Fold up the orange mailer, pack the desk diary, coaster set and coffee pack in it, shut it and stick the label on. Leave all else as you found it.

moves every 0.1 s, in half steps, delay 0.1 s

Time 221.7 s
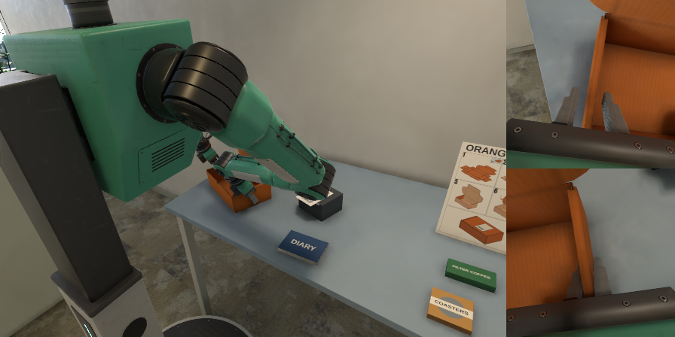C529 R489674490537590521550500413009e532604414 L453660540536591522550501413034e345606498

R502548498 L479444486
R504542498 L490476495
L500496502
hold
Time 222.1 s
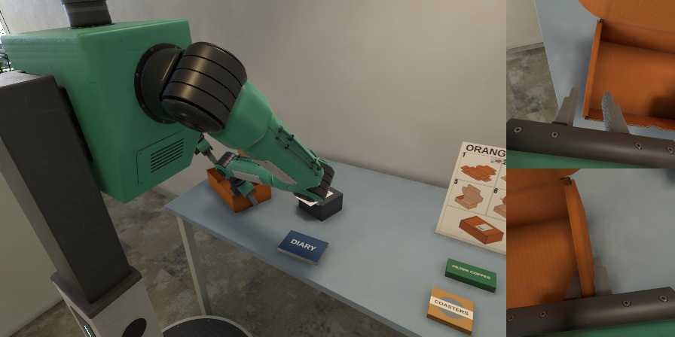C529 R489676490534592519550500413010e532605413 L449650537537591522549501413034e339601500

R508540499
hold
hold
L502500504
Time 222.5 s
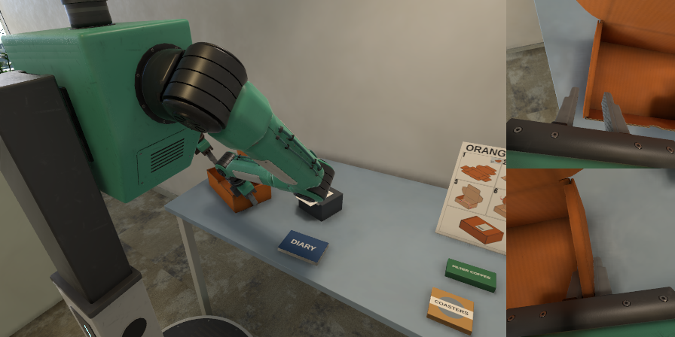C529 R489676490534592519550500413009e532605413 L449650537537591521549501413034e339601500

L501500506
hold
hold
hold
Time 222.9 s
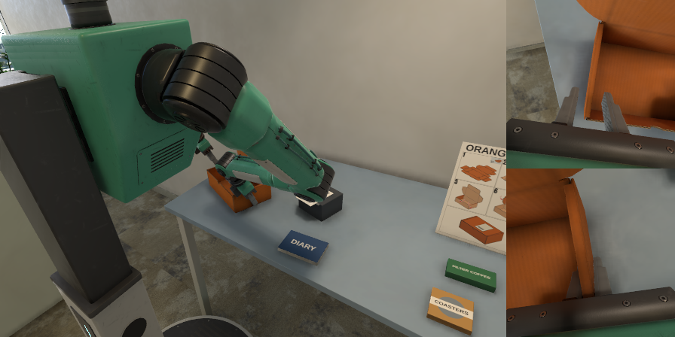C529 R489676490534592519550500413009e532605413 L449650538537591521549501413034e340601500

R510520503505502492525e496500504 L478482528496500506503
R510498505e503494506 L453464554493500511500
R494460498e506492504 L442454563493500513500
R473422484e507488507 L443452559493500513500
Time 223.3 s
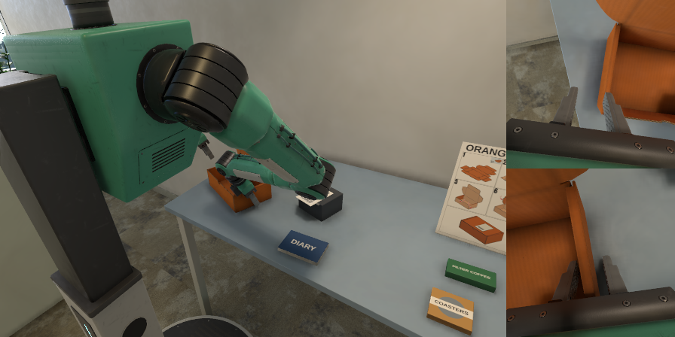C529 R489675490535592519549499413034e532604414 L442646546531593518549500413037e338597504

R460398475e507486511 L441450557493500513500
R465402467502502498540e507488509 L445456552493500513500
R496428450501516506540e520498480 L467474531
R534458431501534514540e535508441 L491492509
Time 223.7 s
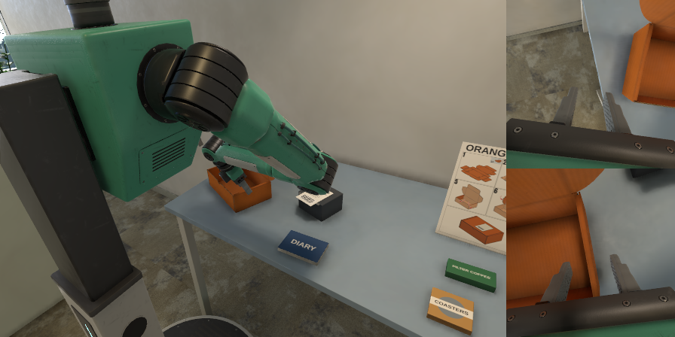C529 R482657486536591520549500413055e534602416 L431637558523596513549500413037e334587510

R557480415500544518535e543512413
R566490411502546520500e546510402
R568494409500548520500e545506393
R568494411500550520500e539500391
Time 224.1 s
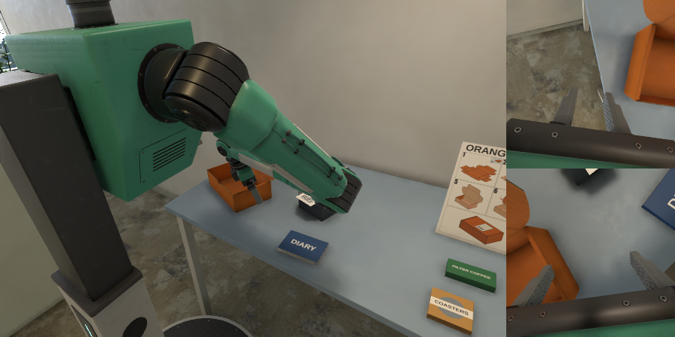C529 R495650467528596510516506401110e543604398 L430636559523597513549500413037e334586511

R566494413500548520500e538490387
R568494413500548520500e536482385
R568494413500548520500e534472382
R568494411500546520500e532462380
